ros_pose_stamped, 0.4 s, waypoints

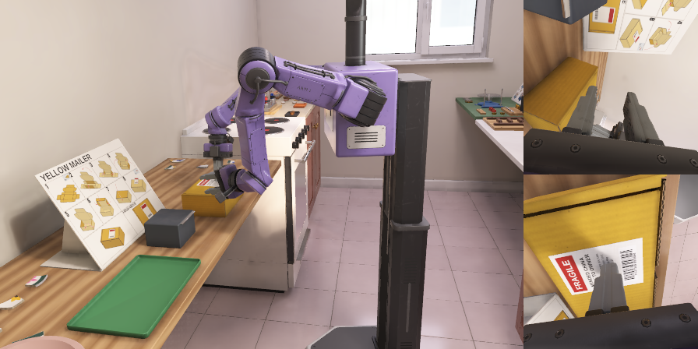R 513 -133 936, 4 20 -98, -98 20 0, 0. L 520 65 980, 78 -58 -23, 25 -5 97, 37. Base. Camera 291 1450 1439, 4 -95 -30, -100 -3 -5
right_pose: {position: {x: 0.5125, y: -0.1333, z: 0.9356}, orientation: {x: -0.629, y: 0.770, z: 0.066, w: 0.082}}
right_gripper: {position: 0.0000}
left_pose: {position: {x: 0.5201, y: 0.0652, z: 0.9796}, orientation: {x: 0.681, y: 0.390, z: 0.248, w: 0.567}}
left_gripper: {position: 0.0372}
base: {forward: 0.0000, left: 0.0000, turn_left: 0.000}

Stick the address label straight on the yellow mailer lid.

right_pose: {position: {x: 0.4884, y: -0.1279, z: 0.9256}, orientation: {x: -0.629, y: 0.770, z: 0.066, w: 0.081}}
left_pose: {position: {x: 0.5563, y: 0.1322, z: 0.9936}, orientation: {x: 0.684, y: 0.392, z: 0.247, w: 0.564}}
left_gripper: {position: 0.0402}
base: {forward: 0.0000, left: 0.0000, turn_left: 0.001}
